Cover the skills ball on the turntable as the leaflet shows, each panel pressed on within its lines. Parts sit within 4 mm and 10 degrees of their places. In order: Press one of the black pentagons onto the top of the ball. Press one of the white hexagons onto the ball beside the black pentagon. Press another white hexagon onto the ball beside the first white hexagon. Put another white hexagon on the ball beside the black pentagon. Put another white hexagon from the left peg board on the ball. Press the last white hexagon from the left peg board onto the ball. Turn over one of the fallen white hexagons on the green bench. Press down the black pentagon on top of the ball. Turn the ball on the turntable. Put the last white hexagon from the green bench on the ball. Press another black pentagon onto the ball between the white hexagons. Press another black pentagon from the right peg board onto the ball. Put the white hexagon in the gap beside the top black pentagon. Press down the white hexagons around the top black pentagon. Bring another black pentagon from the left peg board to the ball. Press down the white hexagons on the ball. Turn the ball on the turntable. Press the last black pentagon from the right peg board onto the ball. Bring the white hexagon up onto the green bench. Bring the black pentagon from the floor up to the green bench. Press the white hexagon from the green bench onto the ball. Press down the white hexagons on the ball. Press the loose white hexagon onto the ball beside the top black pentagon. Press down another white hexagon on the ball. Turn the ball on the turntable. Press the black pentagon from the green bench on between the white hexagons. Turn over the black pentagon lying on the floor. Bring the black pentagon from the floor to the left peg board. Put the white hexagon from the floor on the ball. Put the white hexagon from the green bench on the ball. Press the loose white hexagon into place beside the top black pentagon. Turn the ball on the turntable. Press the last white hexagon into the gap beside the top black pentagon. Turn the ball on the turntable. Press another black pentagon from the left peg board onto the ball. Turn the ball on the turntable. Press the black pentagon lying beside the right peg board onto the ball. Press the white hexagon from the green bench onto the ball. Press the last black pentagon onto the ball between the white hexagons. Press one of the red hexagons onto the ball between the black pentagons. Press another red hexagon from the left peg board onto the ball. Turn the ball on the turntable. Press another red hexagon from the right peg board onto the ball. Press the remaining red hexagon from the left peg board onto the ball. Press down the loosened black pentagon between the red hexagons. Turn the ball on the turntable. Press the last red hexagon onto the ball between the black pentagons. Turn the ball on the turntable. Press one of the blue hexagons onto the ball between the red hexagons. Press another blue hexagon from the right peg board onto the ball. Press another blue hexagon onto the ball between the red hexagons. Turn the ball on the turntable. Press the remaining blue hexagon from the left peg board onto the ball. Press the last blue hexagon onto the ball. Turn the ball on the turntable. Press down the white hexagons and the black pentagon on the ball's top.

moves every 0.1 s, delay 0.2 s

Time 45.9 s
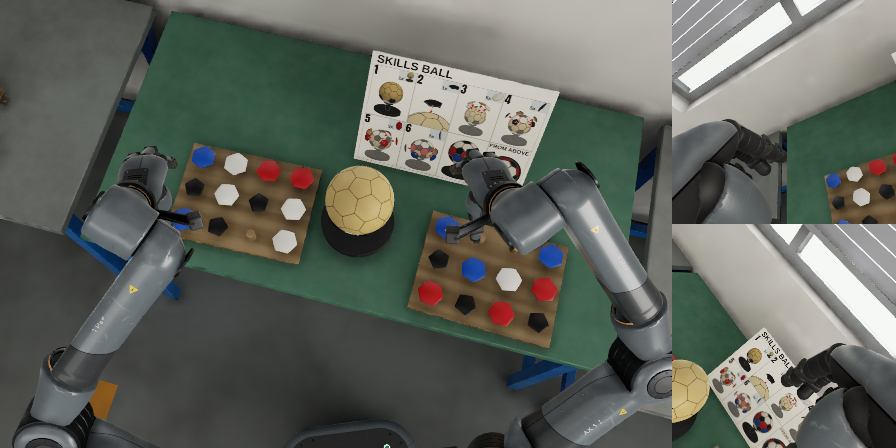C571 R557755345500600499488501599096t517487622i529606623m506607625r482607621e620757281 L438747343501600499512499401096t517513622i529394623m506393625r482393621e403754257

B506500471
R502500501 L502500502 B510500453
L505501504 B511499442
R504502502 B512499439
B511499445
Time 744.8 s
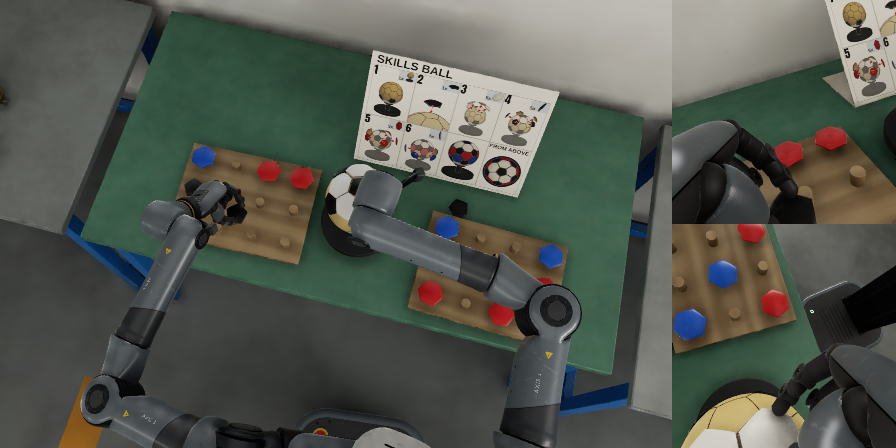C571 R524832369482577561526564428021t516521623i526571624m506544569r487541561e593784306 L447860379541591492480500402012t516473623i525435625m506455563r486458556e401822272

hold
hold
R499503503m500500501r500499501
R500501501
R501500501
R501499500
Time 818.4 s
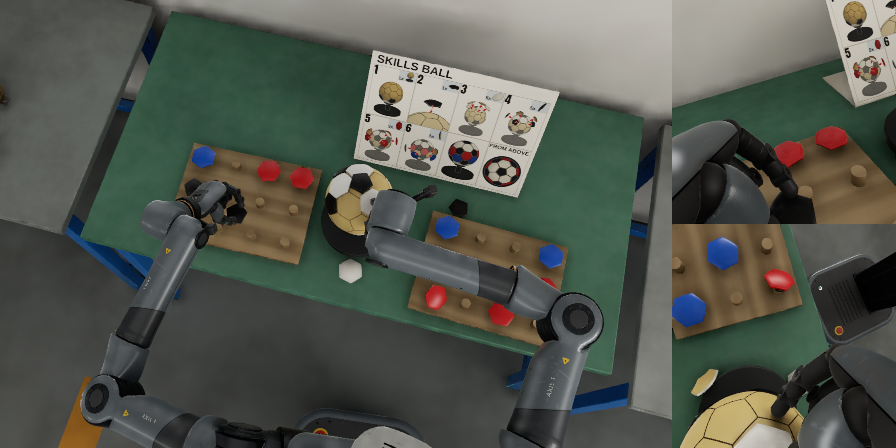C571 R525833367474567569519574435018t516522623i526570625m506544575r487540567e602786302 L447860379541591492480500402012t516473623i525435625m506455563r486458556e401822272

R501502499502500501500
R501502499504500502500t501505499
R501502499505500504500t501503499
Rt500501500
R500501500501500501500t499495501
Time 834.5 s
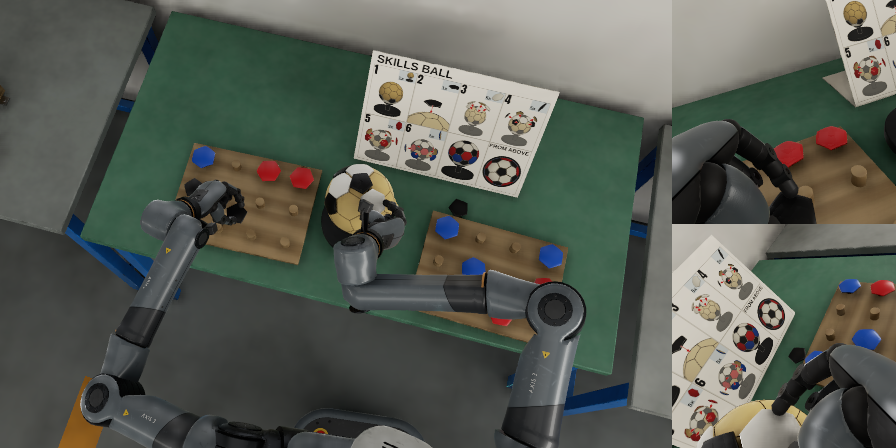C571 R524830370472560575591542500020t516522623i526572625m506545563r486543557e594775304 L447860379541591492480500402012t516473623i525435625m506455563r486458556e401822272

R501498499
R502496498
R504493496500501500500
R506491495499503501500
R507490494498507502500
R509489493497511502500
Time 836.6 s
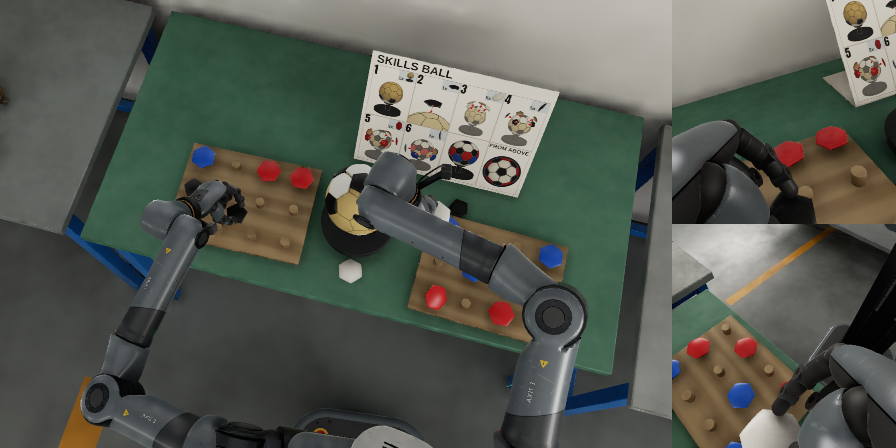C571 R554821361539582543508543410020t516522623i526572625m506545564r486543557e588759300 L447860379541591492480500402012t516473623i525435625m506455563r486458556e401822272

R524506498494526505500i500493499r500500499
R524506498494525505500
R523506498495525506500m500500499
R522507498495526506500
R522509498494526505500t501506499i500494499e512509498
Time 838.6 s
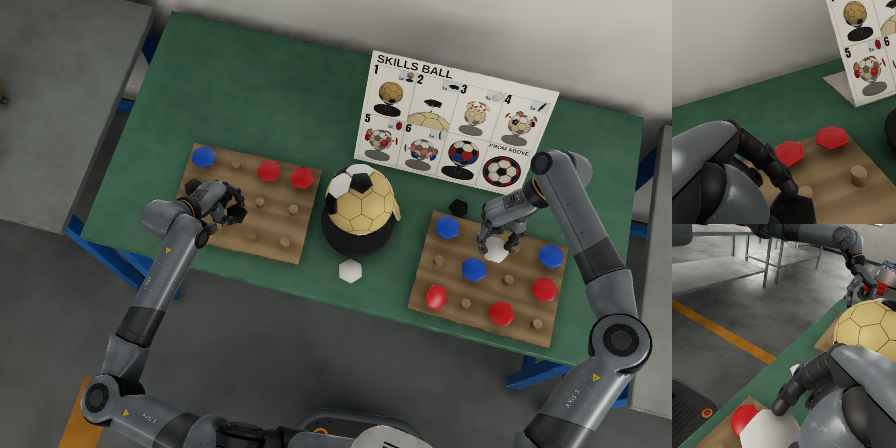C571 R587840352500591458400500501020t516522623i526572625m506545565r487543558e619778291 L447860379541591492480500402012t516473623i525435625m506455563r486458556e401822272

L501502499499500500500
L502505497499500501500
L504508496499500501500
L505510495498500501500
L506513494498500501500
L506515493498500501500
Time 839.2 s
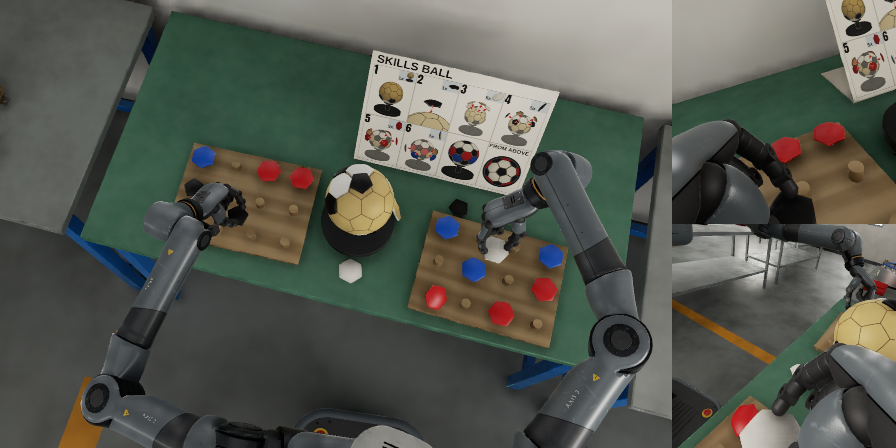C571 R587840352500591458400500501020t516522623i526572625m506545565r487543558e619778291 L447862378540591491480499402012t516473623i525435625m506455563r486458556e401823271

L507516493498500501500
L507516494
L506514496499500501500
L505512497
L504509498499500500500
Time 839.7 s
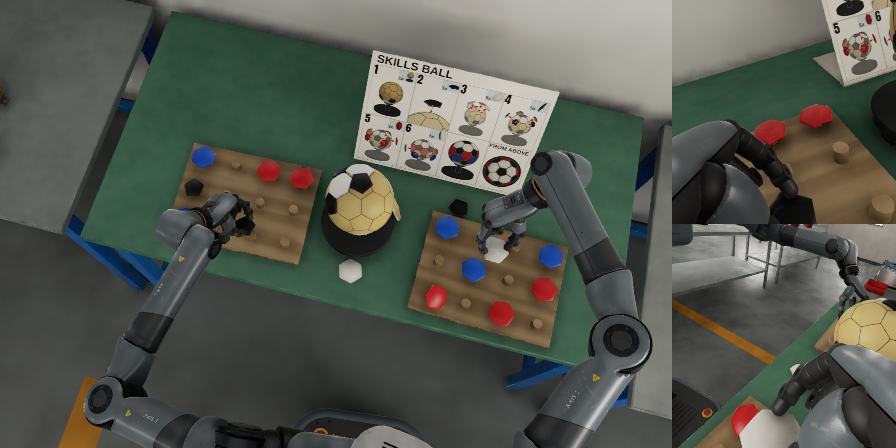C571 R587840352500591458400500501020t516522623i526572625m506545565r487543558e619778291 L451870375539591487480495402012t516473623i525435625m506455563r486458556e402825270

L503506499
L501502500
hold
hold
L500504500
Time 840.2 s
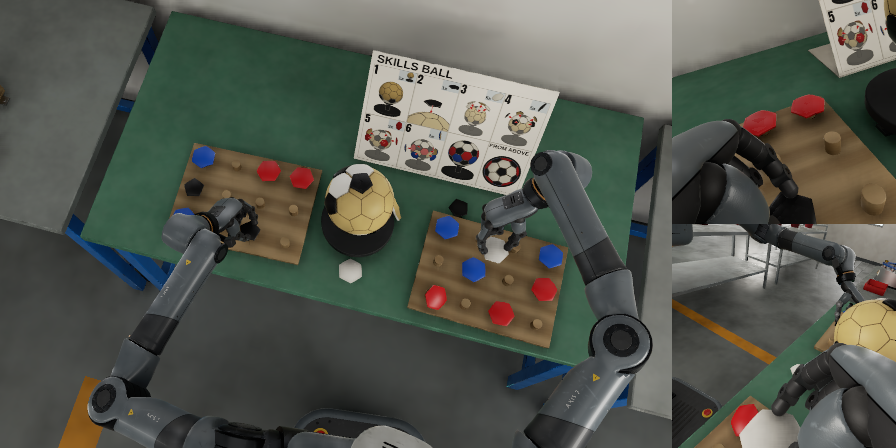C571 R587840352500591458400500501020t516522623i526572625m506545565r487543558e619778291 L453875374538591486480493402012t516473623i525435625m506455563r486458556e402827270

L501508500
L501508500
L501506500
L500504500
hold
hold
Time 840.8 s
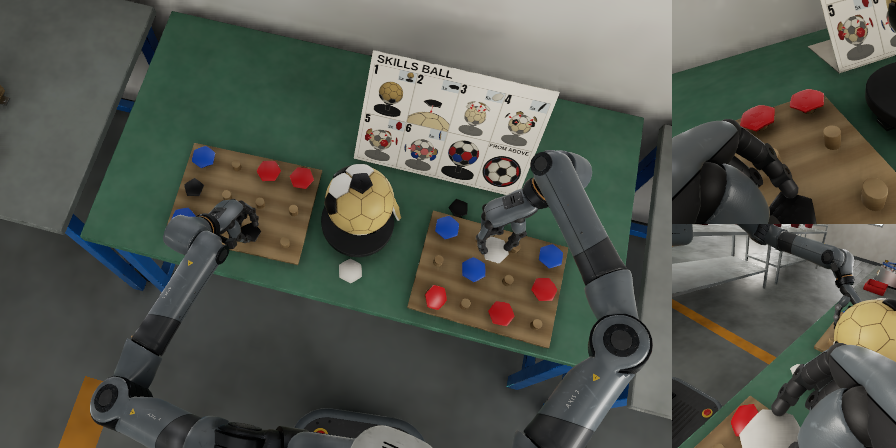C571 R587840352500591458400500501020t516522623i526572625m506545565r487543558e619778291 L453878374538591486480493402012t516473623i525435625m506455563r486458556e403828270

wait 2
L500501500
hold
L500502500
hold
L500501500
L500501500
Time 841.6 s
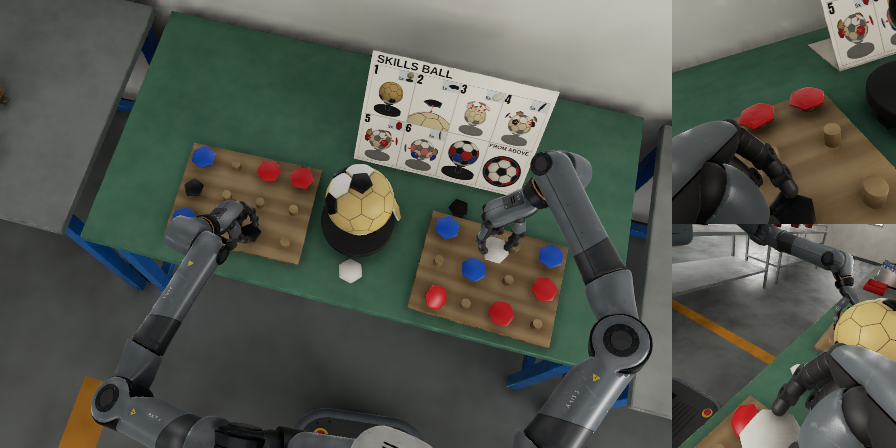C571 R587840352500591458400500501020t516522623i526572625m506545565r487543558e619778291 L453879374538591486480493402012t516473623i525435625m506455563r486458556e403829270

L500502499
L500502499
L500502500
L500500500
hold
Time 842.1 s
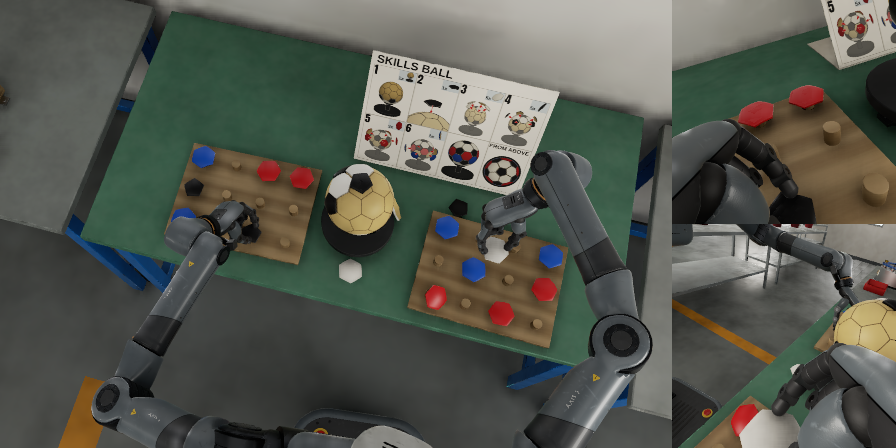C571 R587840352500591458400500501020t516522623i526572625m506545565r487543558e619778291 L453879374538591486480493402012t516473623i525435625m506455563r486458556e404829270

hold
hold
hold
hold
L500499500
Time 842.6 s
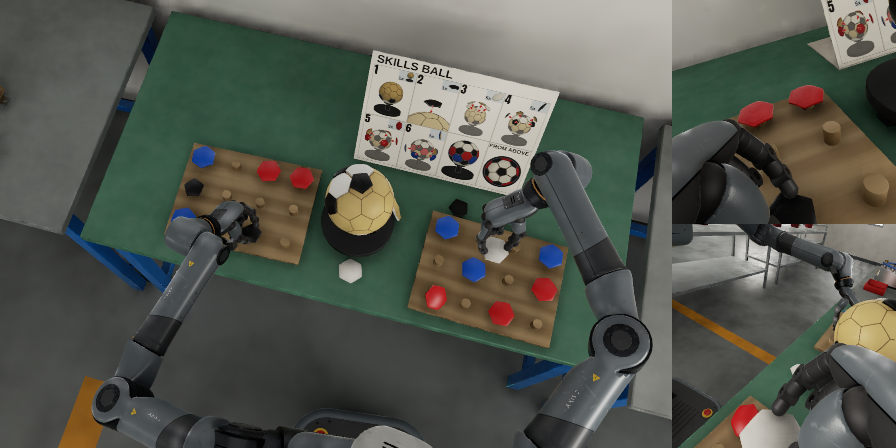C571 R587840352500591458400500501020t516522623i526572625m506545565r487543558e619778291 L453879374538591486480493402012t516474623i525435624m506455563r486458556e404829270

Lt501493499
Lt501495499i500504499m500501502r500500502
Lt501500500i500499500m500500506r500501505
Lt501503500i500496500m500501510r500500507
Li501496501m500500509r500501505
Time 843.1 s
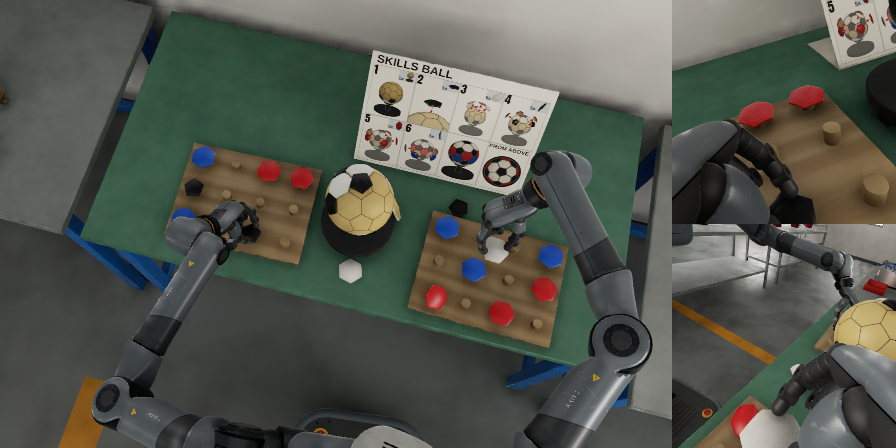C571 R587840352500591458400500501020t516522623i526572625m506545565r487543558e619778291 L453879374538591486480493402012t516474623i525435624m506455564r486458557e404829270

Lt500503501r500501505
Lr500501504
Lm500500501r500501503
hold
hold
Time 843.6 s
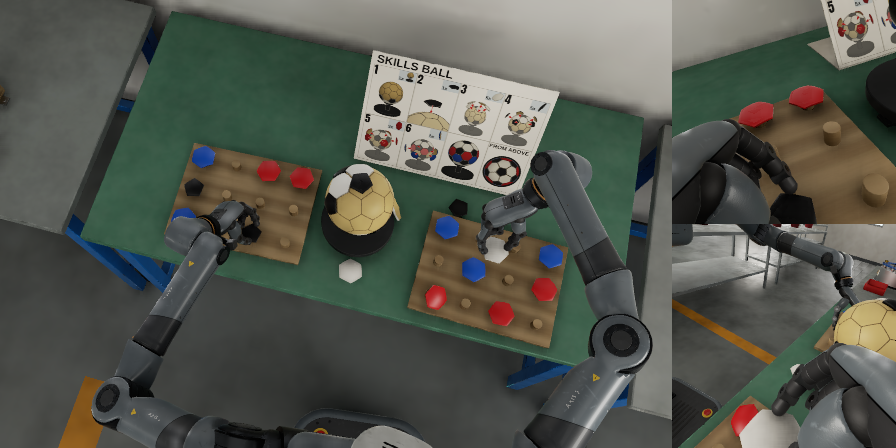C571 R587840352500591458400500501020t516522623i526572625m506545565r487543558e619778291 L453879374538591486480493402017t517477624i526431625m506456574r487459565e404829270

L500498500
L500495500
L501491500
L502487500
L505479502500501500500
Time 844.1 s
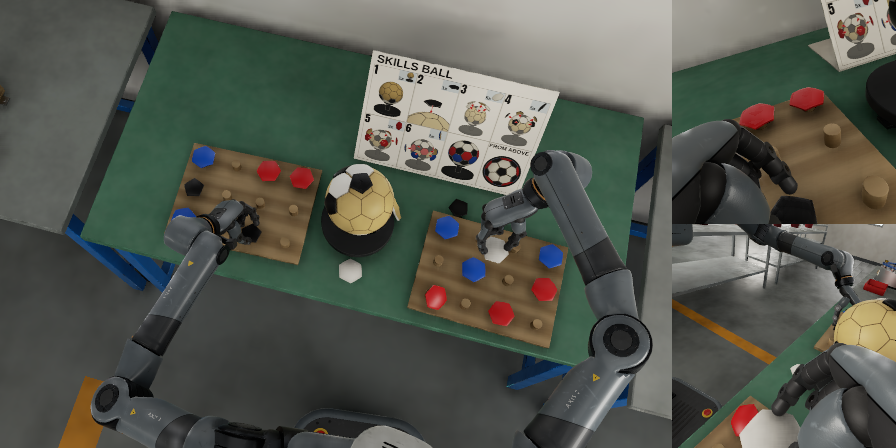C571 R587840352500591458400500501020t516522623i526572625m506545565r487543558e619778291 L453878374538591486480493402017t517477624i526431625m506456575r487460567e403828270

L508471503500503500500
L514463506500505500500
L520457508499506500500
L527453511499507500500
L532451513499507500500
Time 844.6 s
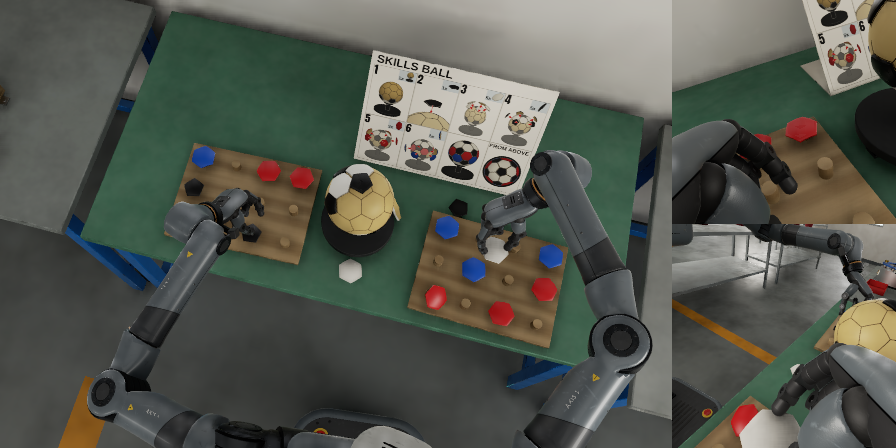C571 R587840352500591458400500501020t516522623i526572625m506545565r487543558e619778291 L458863376537591484475493403017t517477624i526431625m506456575r487460567e403824274

L536451514499507500500
L539453514500507499500
L541455514500507499500
L543457514500507500500
L546460513500508500500
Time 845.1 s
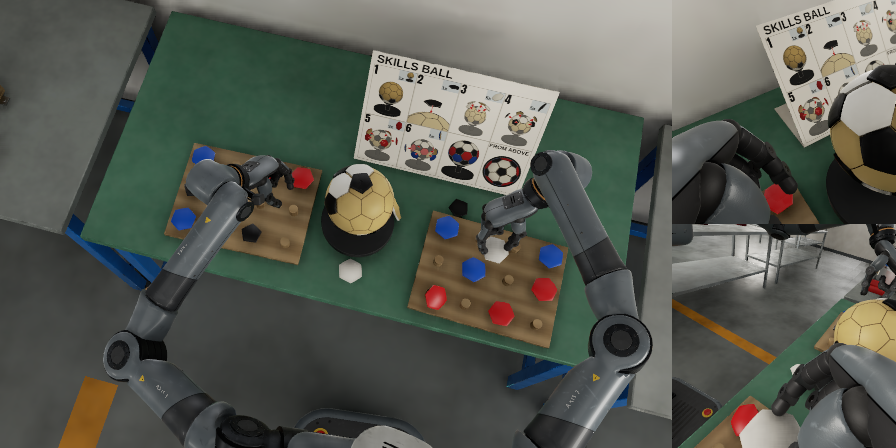C571 R587840352500591458400500501020t516522623i526572625m506545565r487543558e619778291 L477836383535591478462492408017t517477624i526431625m506456575r487460567e410818291

L548464512500509499500
L547472509500509499500
L544481506500508500500
L537494501500507500500
L529503497500506499500
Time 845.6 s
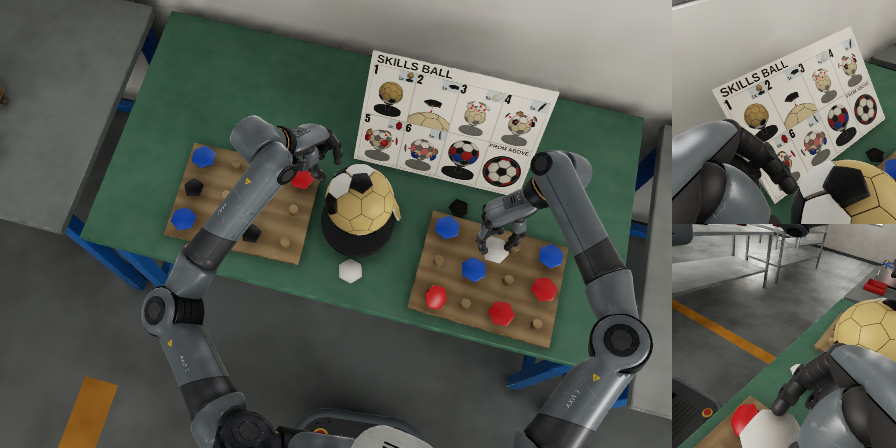C571 R587840352500591458400500501020t516522623i526572625m506545565r487543558e619778291 L502818388531591471447492416017t517477624i526431625m506456575r487460567e428810311

L518508496500504499500
L509508496
L504505497500501500500
L501502498
hold
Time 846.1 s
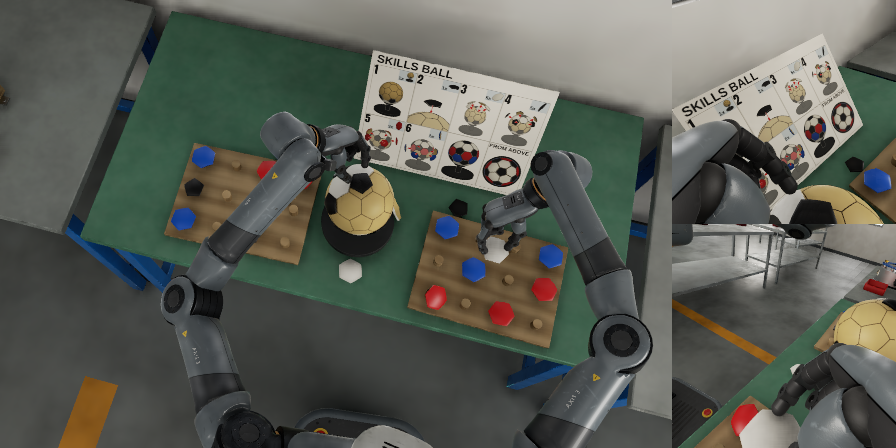C571 R587840352500591458400500501020t516522623i526572625m506545565r487543558e619778291 L514819387529590469440491420017t517477624i526431625m506456575r487460567e436810315

hold
L503504497500500499500
L506508495500500498500
L506509494500500498500
L506509495500500498500
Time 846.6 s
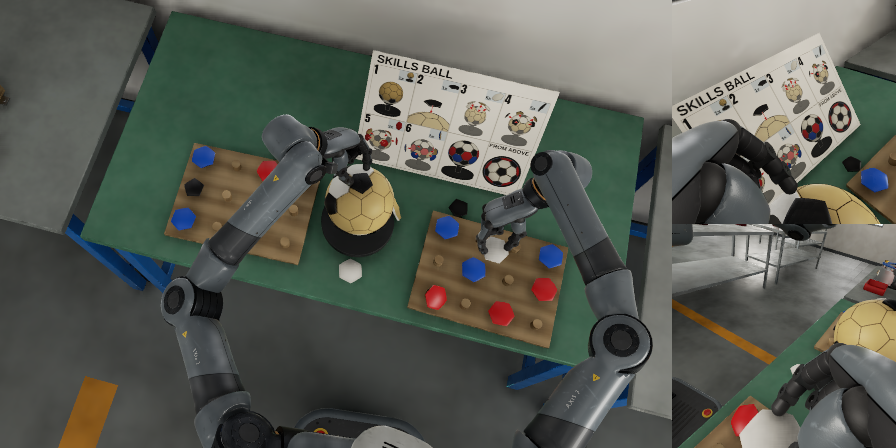C571 R587840352500591458400500501020t516522623i526572625m506545565r487543558e619778291 L515821386529590468440492421017t517477624i526431625m506456575r487460567e436811315

L503508497
L501506499
L500504500
L500503500
L500502500
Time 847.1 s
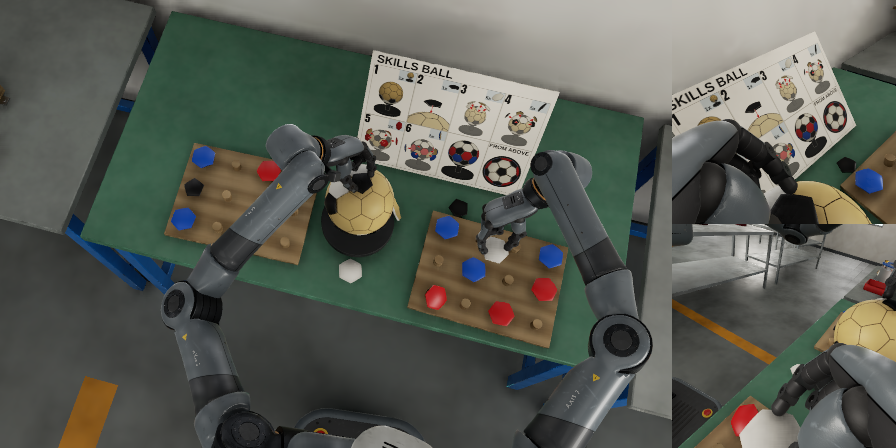C571 R587840352500591458400500501020t516522623i526572625m506545565r487543558e619778291 L517825384531589468440493420017t517477624i526431625m506456575r487460567e436814313

Lt500496499i500505499
Lt500489498i499511497m500500498r500500498
Lt501483496i499517495m500500497r500500497
Lt502480495i499517494
Lm500500497r500500497
Lm500500497r500500497
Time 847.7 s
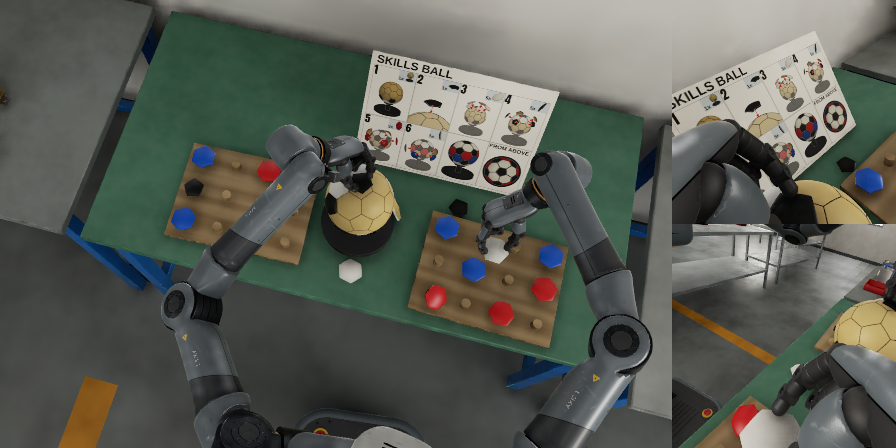C571 R587840352500591458400500501020t516522623i526572625m506545565r487543558e619778291 L517825384532589468440493420012t517473623i525434625m506456573r487460565e436814313

Lt502484496i499516495m500500497
Lt501485496i499514495m500500497r500500497
Lt501487496i499513496m500500497
L500501500t501489497i499511497m500500497r500499497
L500499500t501490497i499510497m500500497
L500497500m500500497r500499498
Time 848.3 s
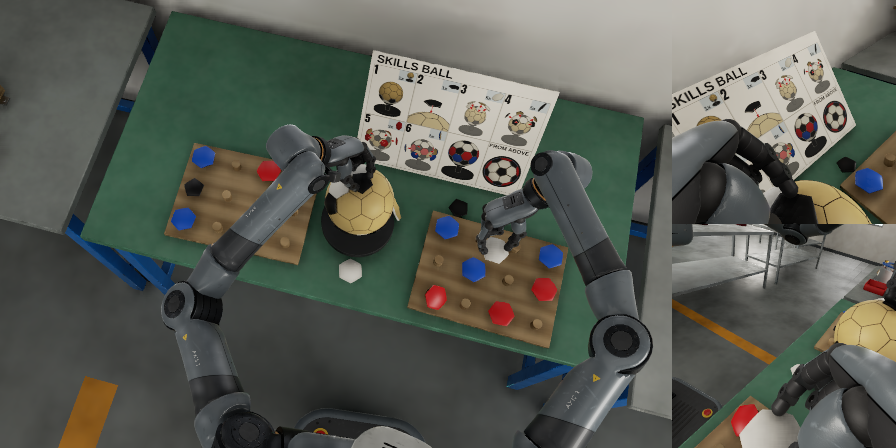C571 R587840352500591458400500501020t516522623i526572625m506545565r487543558e619778291 L517825384532589468440493420011t517473623i525435625m506456568r487460560e436814313

L500495500r500499498
L500495498t501494499i499506498m500499498
L500495496501503501500t501497500i500504499m500499500r500499500
L500496495501504501500m500500502r500500502
L500497495501505501500
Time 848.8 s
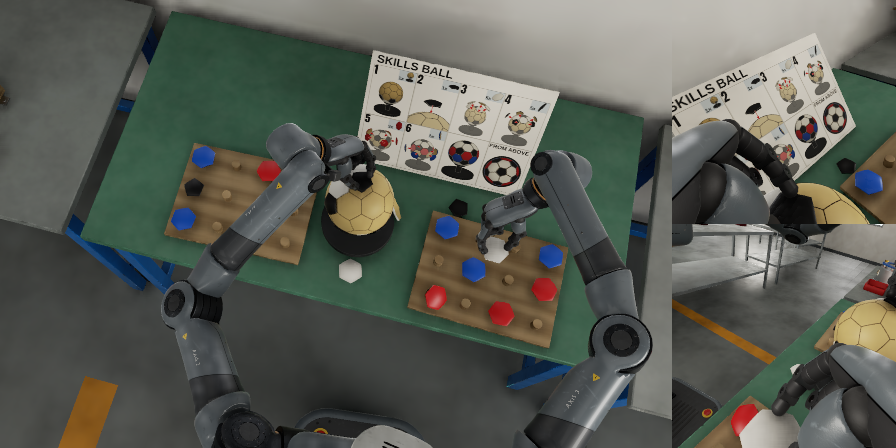C571 R587840352500591458400500501020t516522623i526572625m506545565r487543558e619778291 L517824384531589468440493420011t516473623i525434625m506456564r487458557e436814314

L500499495t501496499
hold
Lm500500501r500500501
L500499500500501500500
hold
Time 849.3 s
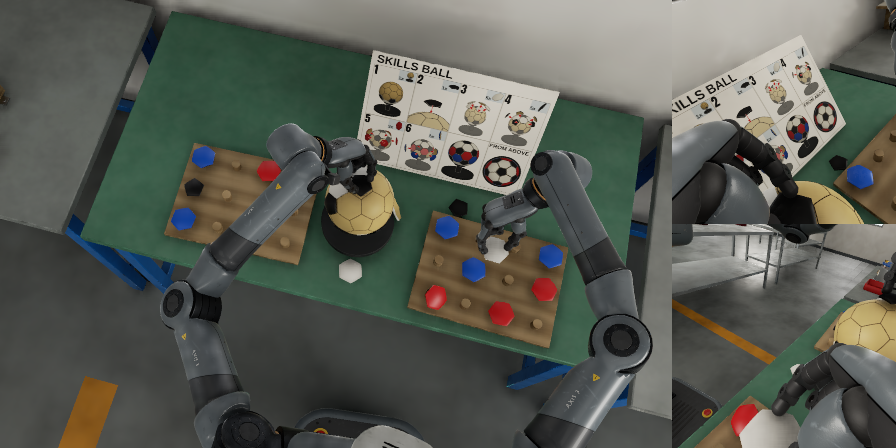C571 R587840352500591458400500501020t516522623i526572625m506545565r487543558e619778291 L517823382528590468435493424012t516473623i525435625m506456566r487458558e435813314

hold
L499502501495501497500
L499504502491501493500
L499504503491502492500
L498504502492502493500
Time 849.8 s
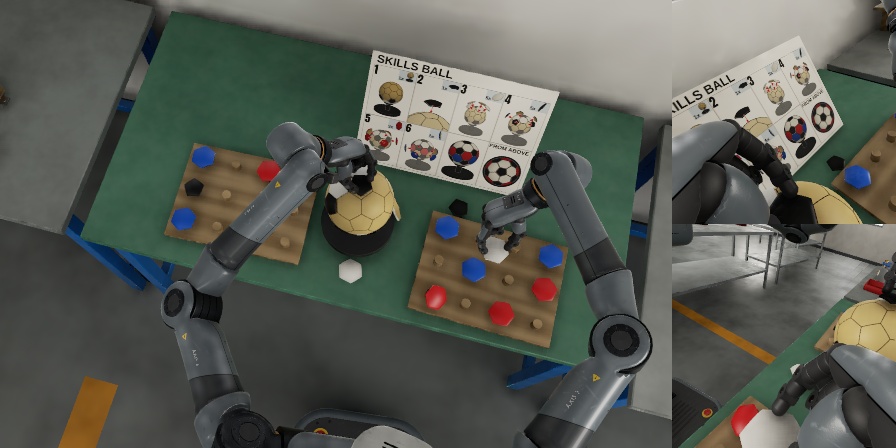C571 R587840352500591458400500501020t516522623i526572625m506545565r487543558e619778291 L517823382529589465434492425012t516473623i525435625m506456567r487458559e436813314

L499503501492502494500
L499503501493501495500
L500504501
L500505500499500499500
L500504500
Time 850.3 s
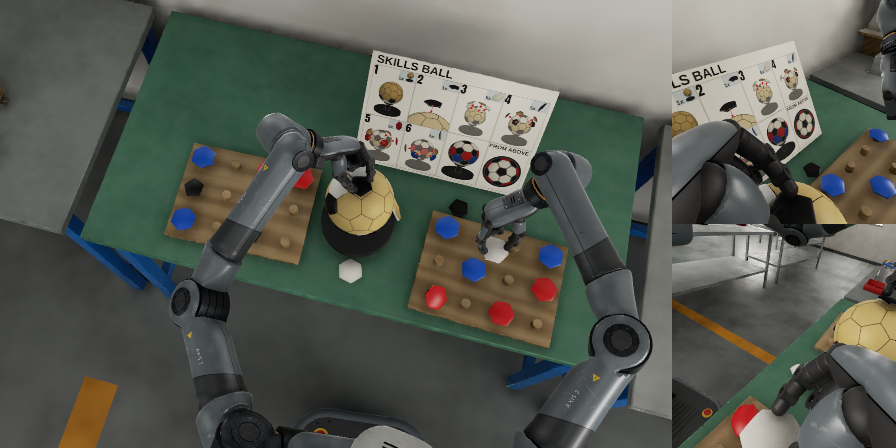C571 R587840352500591458400500501020t516522623i526572625m506545565r487543558e619778291 L517824382539578450430489429012t516473623i525435625m506456567r487458559e439815315

hold
L500502500i500504499
hold
hold
Lt501494499i500506498m500500499r500500499
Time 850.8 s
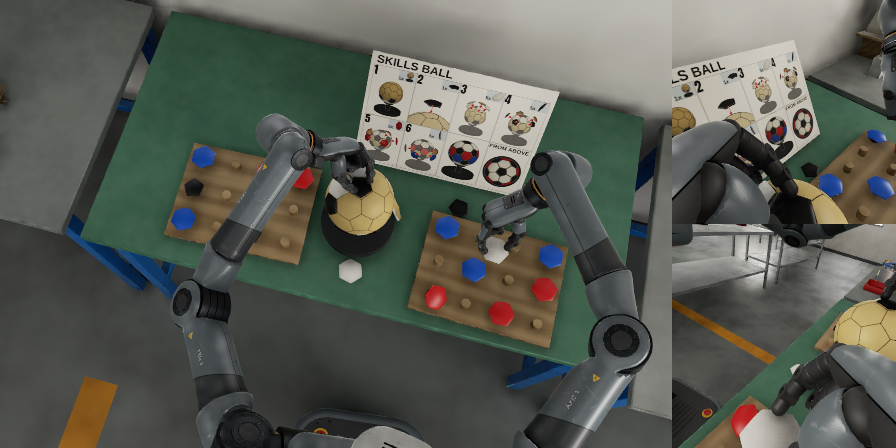C571 R587840352500591458400500501020t516522623i526572625m506545565r487543558e619778291 L517826382539577450430489429011t517473623i525435625m506456567r487458559e440816315

Lt500493498i499507498m500500498r500500498
Lt500491498i499509497
Lt501488497i499512496m500500498r500499498
L500502500t501486497i499513496
L500503500
L500504500
L500505500t501488497i499512496
Lt501489497i499511497
Lt501490497i499510497
hold
Lt500491498i499509497
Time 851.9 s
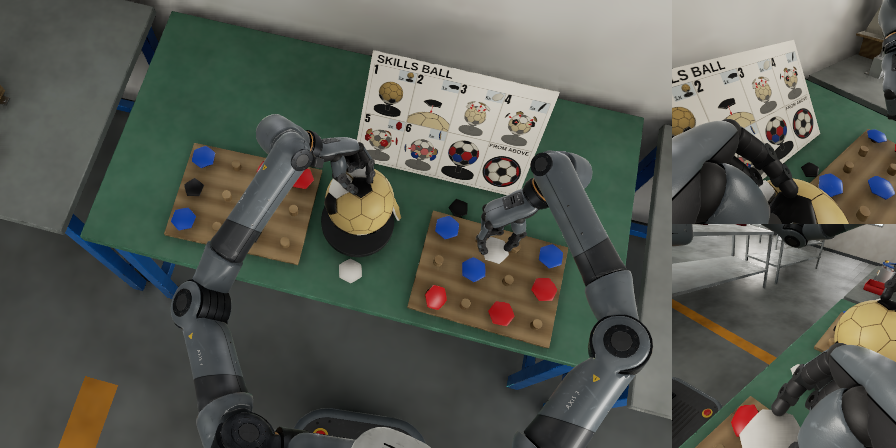C571 R587840352500591458400500501020t516522623i526572625m506545565r487543558e619778291 L517826382539577450430490429011t517473623i525435625m506455564r486457557e440816315

hold
Lt500489498i499511497
Lt501488497
L500503500i499512496
L500502500t501489497i499511496
Li499510497
Lt500490498
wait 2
L500501500
L500500500i499509497
Lt500491498
hold
Lt501492498i500508498
hold
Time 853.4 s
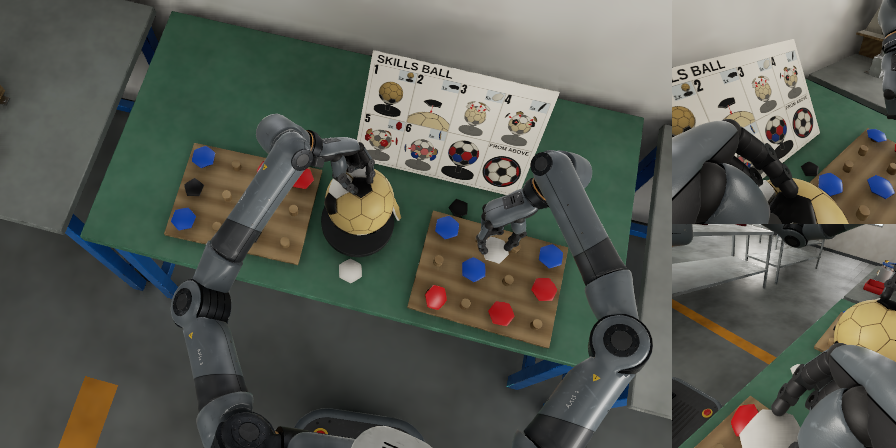C571 R587840352500591458400500501020t516522623i526572625m506545565r487543558e619778291 L517826382539577450430489429011t517473623i525435625m506455564r486457557e440816315

hold
L500500500
hold
hold
L500499500t501493499i500507498
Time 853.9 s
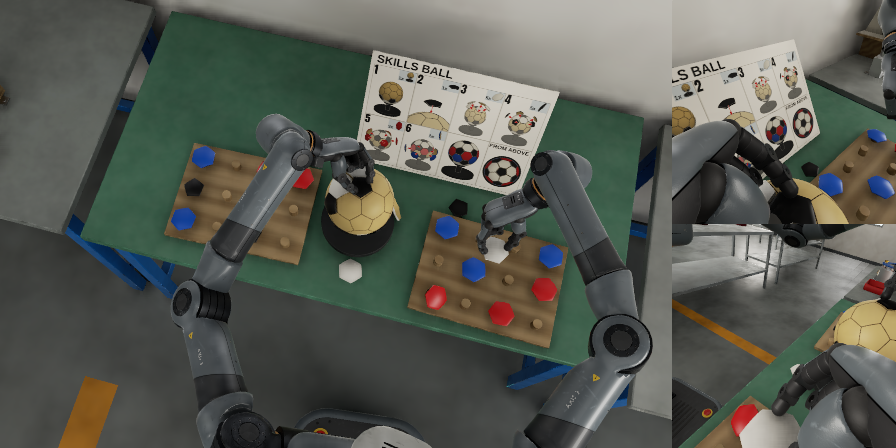C571 R587840352500591458400500501020t516522623i526572625m506545565r487543558e619778291 L517826382539577450430489429011t517473623i525435625m506455564r486457557e440816315

hold
hold
Lt501497499i500504499
Lt501499499i500502499m500500502r500501502
Lm500500503r500501503
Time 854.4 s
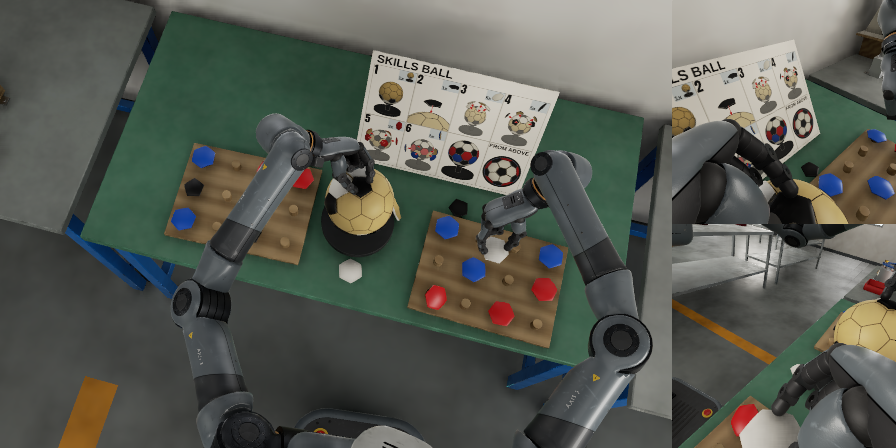C571 R587840352500591458400500501020t516522623i526572625m506545565r487543558e619778291 L517826382539577450430489429011t516473624i525435625m506455564r486457557e440815315

Lm500500503r500501503
Lt501496499i500504499
L500499500t501493499i500506499r500500499
Lm500500498
Lm500500497r500499498
